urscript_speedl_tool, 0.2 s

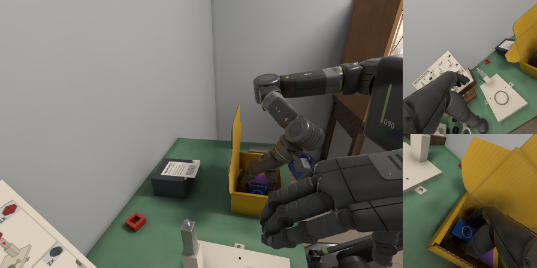R 139 439 464, -1 100 0, -97 -1 25, 52, tips 15 13 125, 21 80 125, 4 80 125, -13 80 122, -28 78 109. L 124 215 152, -16 98 6, 93 18 -32, 96, tips 15 12 123, 21 -106 124, 4 -106 125, -13 -107 122, -28 -104 102. Base. Camera 471, -3 44 90, 100 7 0

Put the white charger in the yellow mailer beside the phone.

speedl(in_tool([0.000, 0.000, 0.000, 0.00, 0.00, 0.00]), a=5) # right
rq_move(114) # right
set_thumb([0.000, 0.008, 0.000]) # right
set_index([0.000, 0.000, 0.000]) # right
set_middle([0.000, 0.000, 0.000]) # right
set_ring([0.000, 0.000, 0.000]) # right
set_little([0.000, 0.000, 0.000]) # right
speedl(in_tool([0.000, 0.000, 0.000, 0.00, 0.00, 0.00]), a=5) # left
rq_move(0) # left
set_thumb([0.000, 0.000, 0.000]) # left
set_index([0.000, 0.000, 0.000]) # left
set_middle([0.000, 0.000, 0.000]) # left
set_ring([0.000, 0.000, 0.000]) # left
set_little([0.000, 0.000, 0.000]) # left
set_base([0.000, 0.000, 0.00])
